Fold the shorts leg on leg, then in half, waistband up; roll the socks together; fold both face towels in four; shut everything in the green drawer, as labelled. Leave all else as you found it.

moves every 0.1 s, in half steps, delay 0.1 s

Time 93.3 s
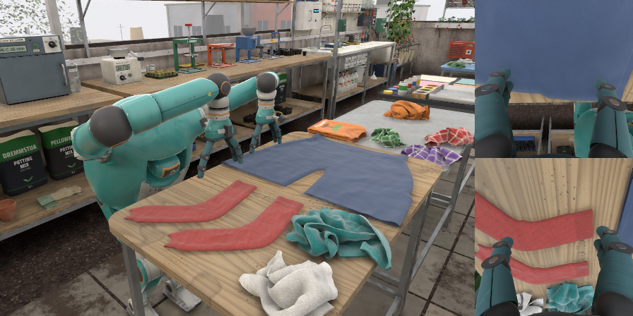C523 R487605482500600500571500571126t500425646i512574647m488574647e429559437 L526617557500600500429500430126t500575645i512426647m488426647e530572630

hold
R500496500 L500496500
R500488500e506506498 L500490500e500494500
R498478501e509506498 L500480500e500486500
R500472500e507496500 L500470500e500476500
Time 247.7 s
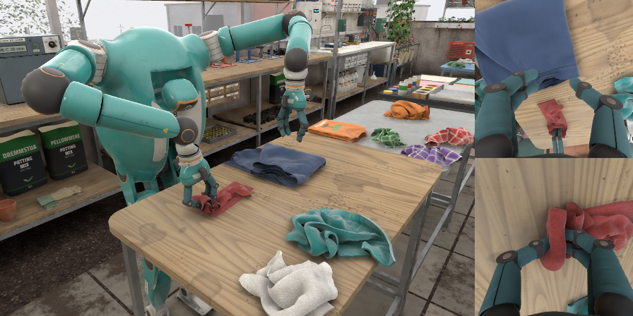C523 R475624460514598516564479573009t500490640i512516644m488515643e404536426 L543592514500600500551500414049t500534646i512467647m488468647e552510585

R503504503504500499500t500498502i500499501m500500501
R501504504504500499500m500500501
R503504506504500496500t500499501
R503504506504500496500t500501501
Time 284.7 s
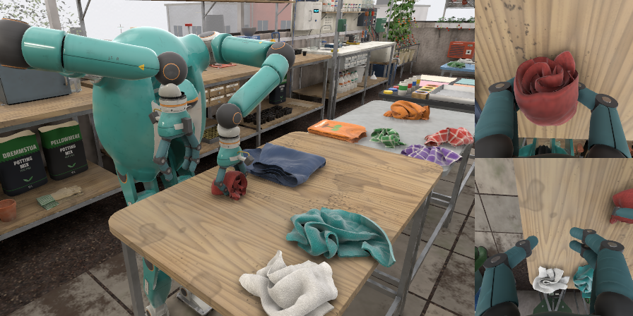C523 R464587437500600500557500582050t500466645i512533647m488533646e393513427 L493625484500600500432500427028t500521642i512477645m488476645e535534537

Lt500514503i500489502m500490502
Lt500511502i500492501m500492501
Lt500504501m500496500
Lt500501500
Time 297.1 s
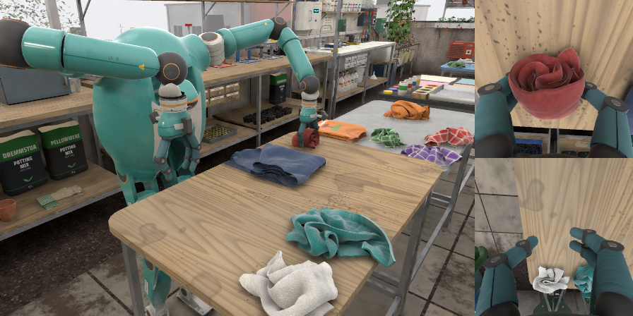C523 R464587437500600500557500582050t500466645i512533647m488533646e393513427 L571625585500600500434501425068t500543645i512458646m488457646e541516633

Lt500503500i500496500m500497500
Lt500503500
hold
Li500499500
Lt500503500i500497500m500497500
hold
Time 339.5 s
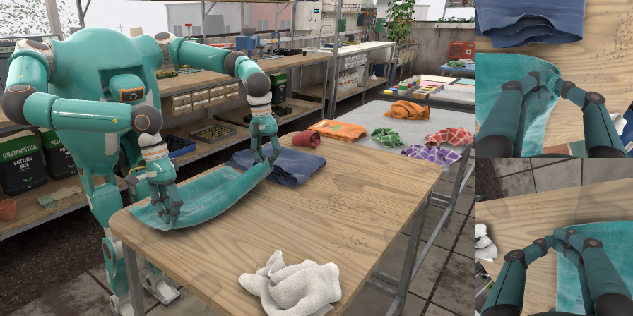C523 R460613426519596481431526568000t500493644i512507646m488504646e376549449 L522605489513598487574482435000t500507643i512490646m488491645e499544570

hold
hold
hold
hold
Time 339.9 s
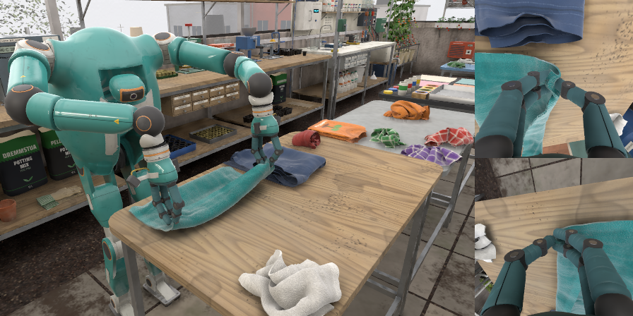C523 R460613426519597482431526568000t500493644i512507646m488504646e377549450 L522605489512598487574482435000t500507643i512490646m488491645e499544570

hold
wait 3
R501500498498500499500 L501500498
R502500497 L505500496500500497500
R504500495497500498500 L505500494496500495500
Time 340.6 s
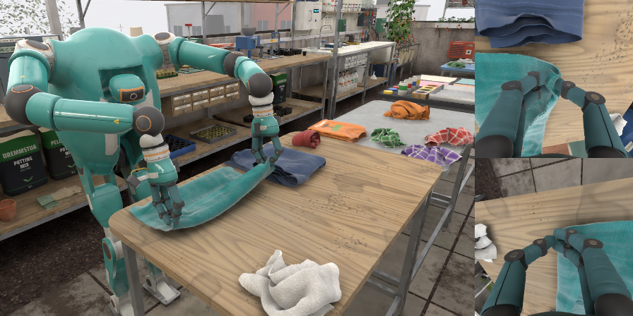C523 R461613426519596481432527568000t500493644i512507646m488504646e377549450 L522605488513598487574481435000t500507643i512490646m488491645e499544569

R506500495496500495500 L505500494495500496500
R508500493495500494500 L506502495495500496500
R509500492494500495500 L510502493495500494500
R510500490494500495500 L512502491493500492500
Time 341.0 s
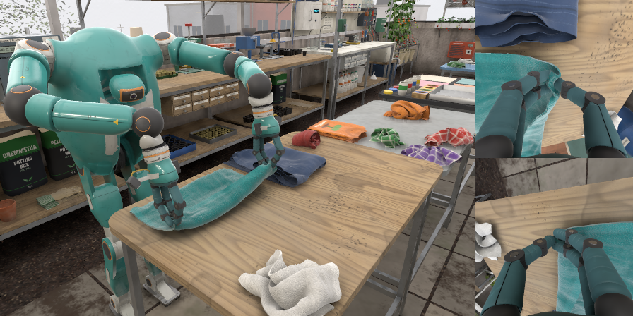C523 R462613424523595477433532567000t500493644i512507646m488504646e376550450 L524606486517597483573476436000t500507643i512490646m488491645e499544570

R513500490493500492500 L512500491492500491500
R514502488492500491500 L513502490490500490500
R513502487490500490500 L515502487489500489500
R515502487490500490500 L518502486489500489500
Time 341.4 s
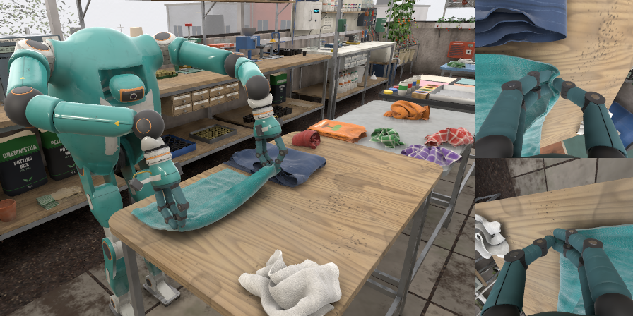C523 R465614422529592472435540564000t500493644i512507646m488504646e376551450 L527606484524594476571466438000t500507643i512490646m488491645e500545572

R515502484489500489500 L515502487490500487500
R518502483489500489500 L515504487488500486500
R517502485490500490500 L517502485487500487500
R517500485490500490500 L517500485489500489500
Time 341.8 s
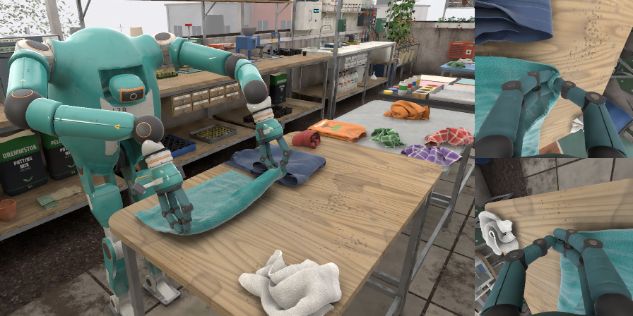C523 R469614418536586465438550561000t500493644i512507646m488504646e376552450 L531606480533589468567454442000t500507643i512490646m488491645e500546573

R515502487490500490500 L515502487490500490500
R514502488490500490500 L514504488490502490500
R513502490492500491500m500499500 L511502489490502490500
R510500490493500492500 L510500490492500491500
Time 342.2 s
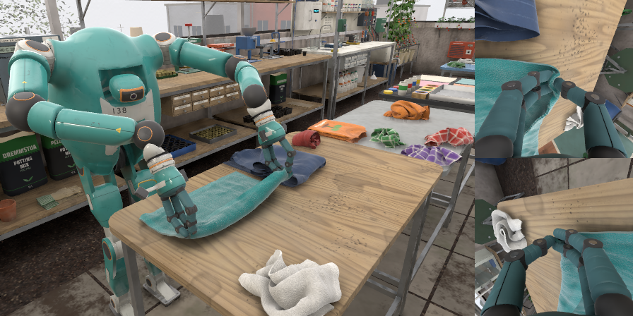C523 R472614415542581459442559557000t500493644i512507646m488504646e376554450 L534606477539584461563445445000t500507643i512490645m488491645e500548574

R509500492495500494500 L510500493493498492500
R508502493495500496500 L508502493495500494500
R506502495495500496500 L506502495495500496500
R505500496496500495500 L506502495495500496500
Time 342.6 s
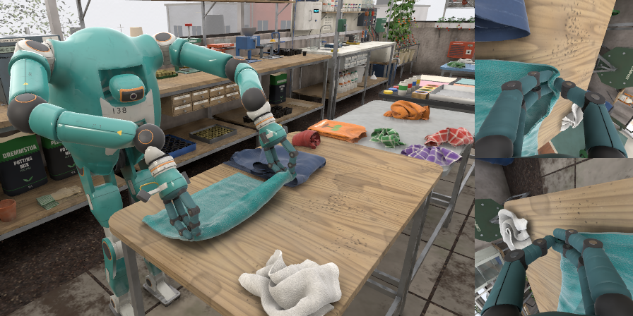C523 R474614413545578456445563555000t500493645i512507646m488504646e376555451 L536607476543580458561440448000t500507643i512490645m488491645e500549574

R504500495 L505500496
R501500496498500499500 L502500497498500499500
hold
R500500500
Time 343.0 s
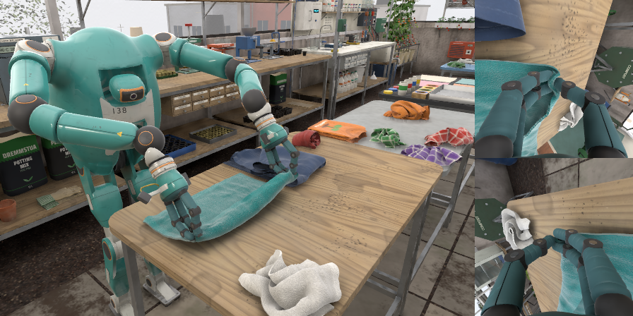C523 R475614413546576455446564554000t500493645i512507646m488504646e376555451 L537607475544579457560439449000t500507643i512490645m488491645e500549574

hold
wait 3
R499498502 L498498503
R496496502502500501500 L495494506
R495494504 L494492508
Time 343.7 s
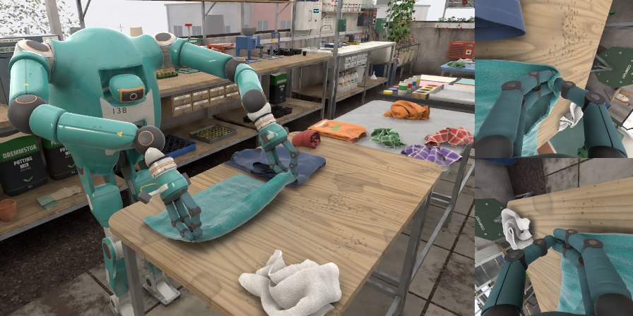C523 R475614413546577455446564554000t500493645i512507646m488504646e376555451 L536606476544579457560439449000t500507643i512490645m488491645e501549575

R496492505502500501500 L492492507
R496494505 L491494508
R495494504502500501500 L491494508
R494494505502500504500 L491492508
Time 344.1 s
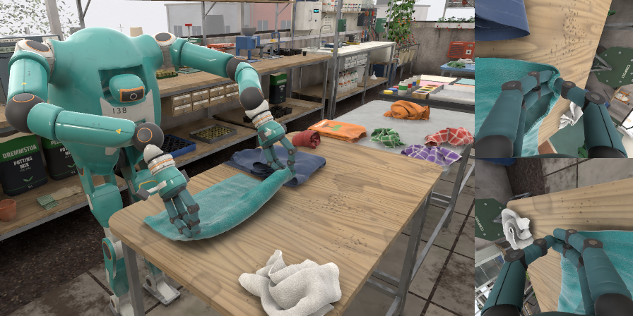C523 R474612414545577456445563555000t500493645i512507646m488504646e375554450 L534605477544579457560439449000t500507643i512490645m488491645e502548577

R494492505502500504500 L490490510e506488512
R494490505503500502500 L489490511
R491490505503500502500 L487490513
R490492507503500502500 L486494515
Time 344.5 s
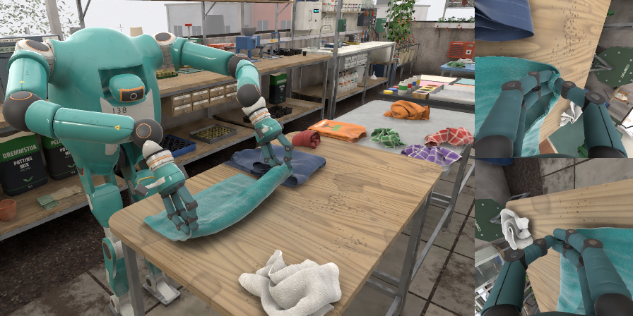C523 R472611415543579457444561556000t500493645i512507646m488504646e374552449 L532603480544579457560438449000t500507643i512490645m488491645e503546580

R490490510503500502500 L485492516
R490490510504500505500 L482492517
R489490511504500505500 L481490518
R486492512505500504500 L480492520
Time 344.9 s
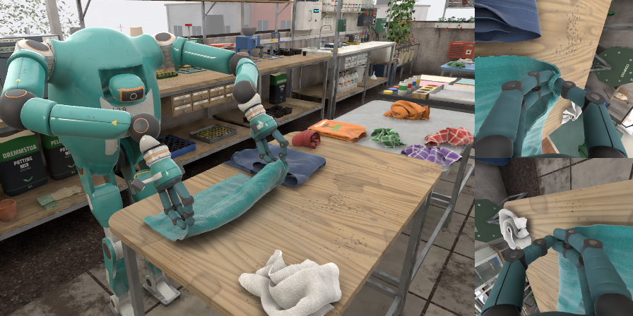C523 R470609417541582459442558557000t500493645i512507646m488504646e372551448 L528601483544579457560439449000t500507643i512490645m488491645e504546584

R485492513505500504500 L479494521
R485494513504500505500 L477496520
R485496513504500505500 L477498523
R482498517506500505500 L475500526
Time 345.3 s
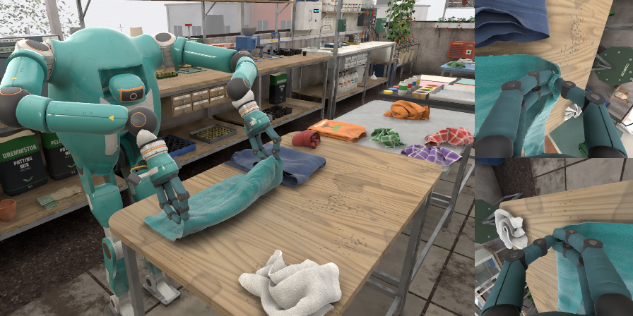C523 R466607420538584462440554559000t500493644i512507646m488504646e370550447 L524600488544579457560439449000t500507643i512490645m488491645e506545589

R480500520508500506500 L472502526500500497500
R477502520505500506500e488488493 L471506528
R473502522505500506500 L468510531
R475502523508500506500 L470514532500502500500
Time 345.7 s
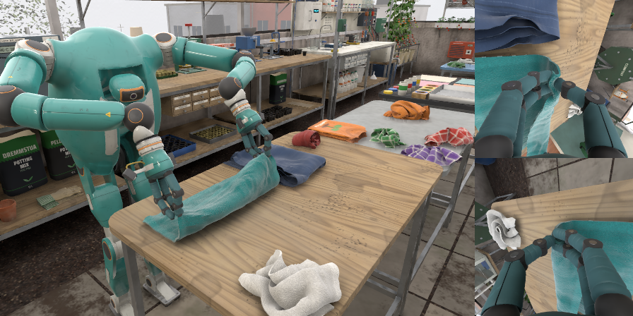C523 R461607425535587465438549561000t500493644i512507646m488504646e367548446 L517601494545578456559438449000t500507643i512490645m488491645e507546594

R475504523508500506500 L470514530498502499500e502502524
R476506522505500506500 L470518530500500497500e501504518
R477506520505500506500 L472518526500500497500
R481508515507500508500 L476520525
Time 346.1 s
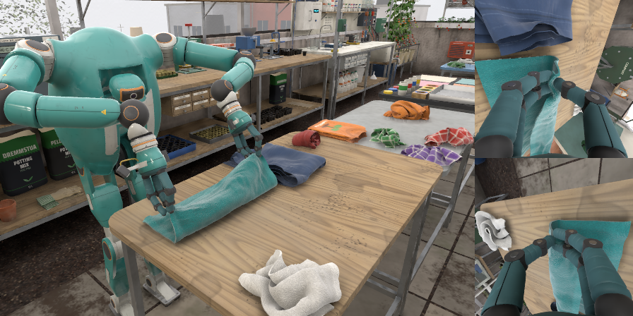C523 R456608430531590470436543563000t500493644i512507646m488504646e364547445 L511604501545577456558437449000t500507643i512490645m488491645e507548599

R486504512505500506500 L480518520
R491506508506500505500 L485518516498500499500
R494508505506500505500 L487518513
R498510503505500506500 L489520511
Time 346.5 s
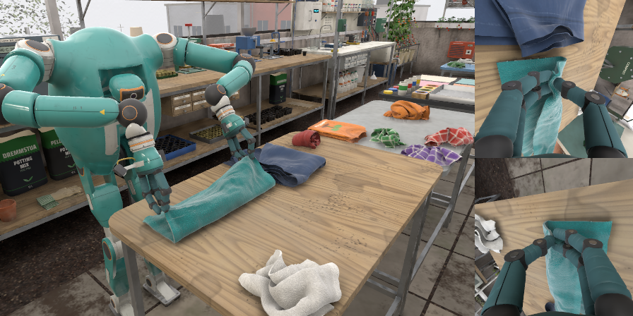C523 R453610432527593474434537565000t500493644i512507646m488504646e364547445 L507608505546577455557436449000t500507643i512490645m488491645e507550601

R499514502504500505500 L490520510
R497516500505500504500 L493522510
R497518500505500504500 L494520508
R497518500503500502500 L494518505
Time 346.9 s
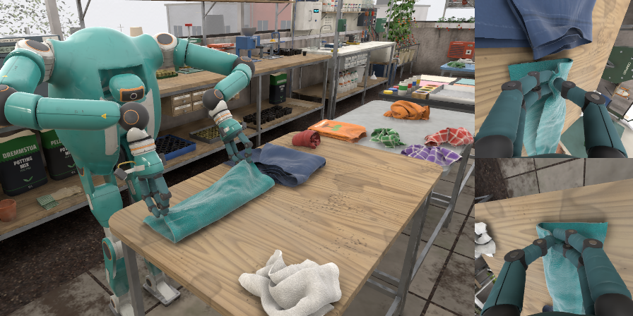C523 R452613433523595477433533567000t500493644i512507646m488504646e365549445 L505613508546577455557436449000t500508643i512490645m488491645e506553602

R499518502502500504500 L495518504
R500516500502500504500 L498518503
R500514500503500502500 L498516503
R500514500503500502500 L498514503
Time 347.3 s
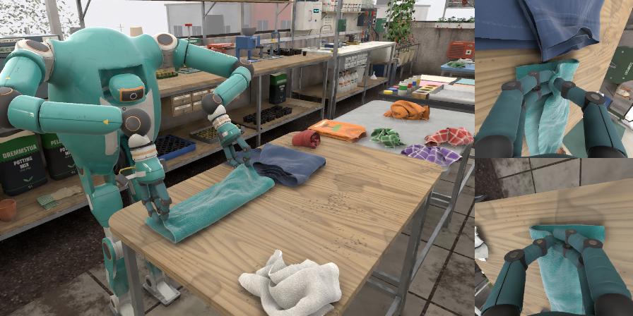C523 R452617433521596479432530567000t500493644i512507646m488504646e366550446 L504616508546577455557436449000t500508643i512490645m488491645e505555603

R500512500 L498514503501502498500
R500512500502500501500 L499514502
R500512500502500501500 L499512502500500500500
R500510500502500501500 L499510502e501500498
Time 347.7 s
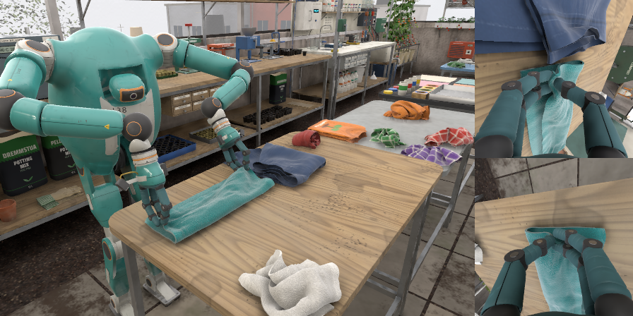C523 R452619433520596481432527568000t500493644i512507646m488504646e367552447 L503619509546577455557436448000t500507643i512490645m488492645e505557603

R498510499502500501500 L500510500
R498506499502500501500
hold
hold
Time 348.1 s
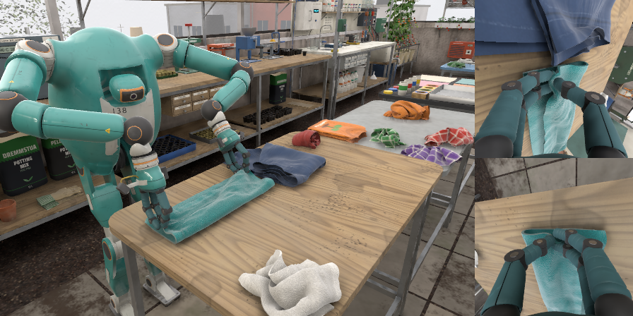C523 R452621433519597482431526568000t500493644i512507646m488504646e368552447 L503621509546577455557436449000t500508643i512490645m488492645e505557603

R500492500 L499494502
R499484502 L499490502
R498480503 L499486502
R496482502 L498488503
